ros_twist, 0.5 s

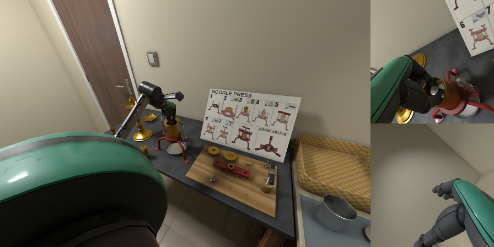R 385 -448 376, 71 70 11, 67 -71 21, 96, tips 15 -12 123, 21 106 124, 4 106 125, -13 107 122, -28 104 102. L 374 559 182, 0 0 -100, -82 -58 0, 6, tips 15 -31 124, 16 -59 126, 7 -45 63, -10 -43 56, -22 -42 51. Base. Head 52 29. Camera 103 71 520, 49 69 -54, 78 -62 -8

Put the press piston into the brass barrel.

right_twist: {linear: {x: 0.000, y: 0.000, z: 0.000}, angular: {x: 0.00, y: 0.00, z: 0.00}}
right_gripper: {position: 0.096}
right_thumb: {thumb_x: 0.000, thumb_y: 0.000, thumb_z: 0.000}
right_index: {index_x: 0.000, index_y: 0.000, index_z: 0.000}
right_middle: {middle_x: 0.000, middle_y: 0.000, middle_z: 0.000}
right_ring: {ring_x: 0.000, ring_y: 0.000, ring_z: 0.000}
right_little: {little_x: 0.000, little_y: 0.000, little_z: 0.000}
left_twist: {linear: {x: 0.000, y: 0.000, z: 0.000}, angular: {x: 0.00, y: 0.00, z: 0.00}}
left_gripper: {position: 0.013}
left_thumb: {thumb_x: -0.001, thumb_y: 0.017, thumb_z: 0.002}
left_index: {index_x: -0.003, index_y: -0.020, index_z: 0.002}
left_middle: {middle_x: 0.000, middle_y: 0.000, middle_z: 0.000}
left_ring: {ring_x: 0.000, ring_y: 0.000, ring_z: 0.000}
left_little: {little_x: 0.000, little_y: 0.000, little_z: 0.000}
cmd_vel: {linear: {x: 0.000, y: 0.000}, angular: {z: 0.000}}
head: {pan: 0.00, tilt: 0.00}
